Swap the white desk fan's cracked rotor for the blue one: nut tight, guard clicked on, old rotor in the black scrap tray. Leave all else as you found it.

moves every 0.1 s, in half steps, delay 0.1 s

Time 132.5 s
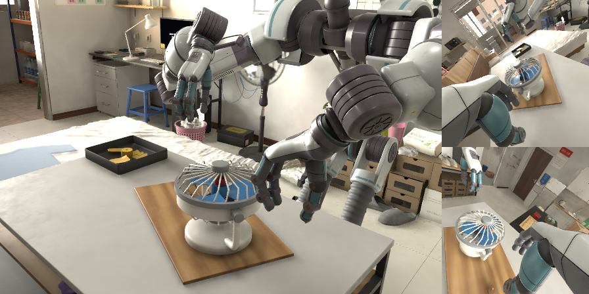C521 R483576525500600499452499412070t521513653i534603655m509603654e455583638 L534589414500600500574500433050t522477653i533407654m509407655e654517429

hold
R500502496
hold
hold
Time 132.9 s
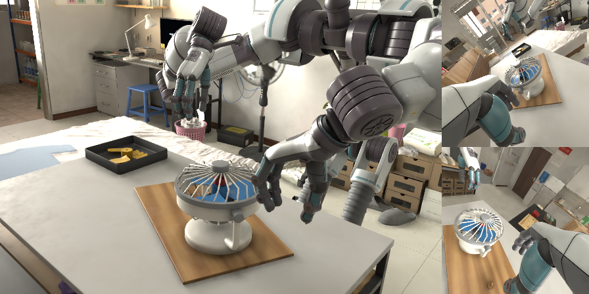C521 R482576525501600500452500412070t521513653i534603655m509603654e455582638 L534590414500600500574500433050t522477653i533407654m509407655e654517429

R499500502
R497502501
R497502501
hold
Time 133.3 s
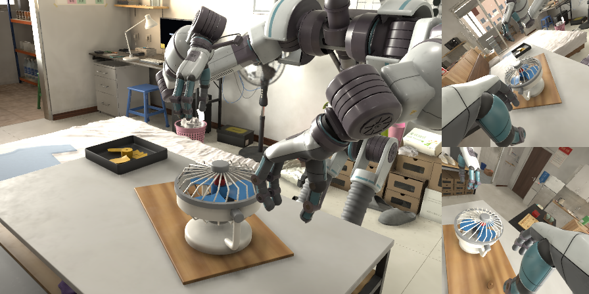C521 R482576526501600500452500412070t521513653i534603655m509603654e455582638 L534589414500600500574500433050t522477653i533407654m509407655e654517429

hold
hold
hold
hold
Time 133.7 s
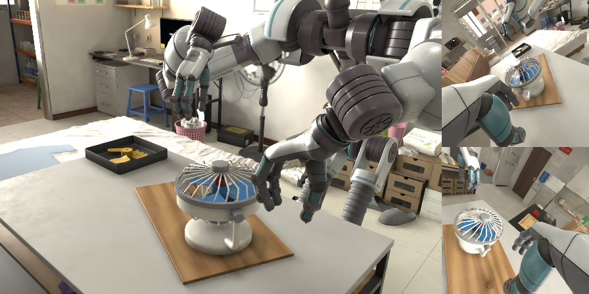C521 R482576526501600500452500412070t521513653i534603655m509603654e455582638 L534589414500600500574500433050t522477653i533407654m509407655e654517429

hold
hold
hold
hold
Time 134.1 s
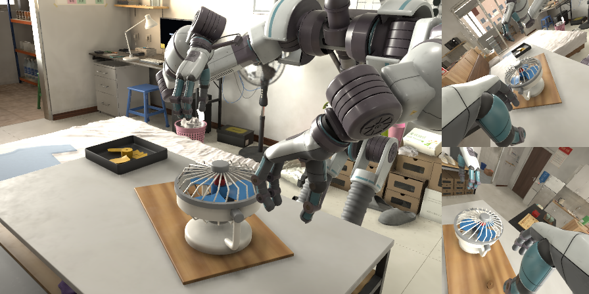C521 R482576526501600500452500412070t521513653i534603655m509603654e455582638 L534589414500600500574500433050t522477653i533407654m509407655e654517429

done
